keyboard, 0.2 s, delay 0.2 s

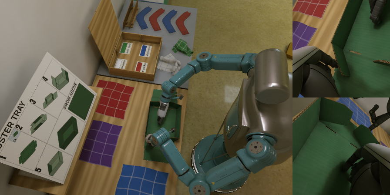R 98 1248 607, 0 100 0, -42 0 -91, 38, tips 15 11 114, 15 83 115, 6 44 75. L 54 1185 398, 29 93 -23, 74 -37 -56, 72, tips 15 12 123, 15 -106 124, 6 -44 75. Base. Camera 1256, 0 85 52, 100 0 0

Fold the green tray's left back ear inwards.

L> d8 r2 w16 x1
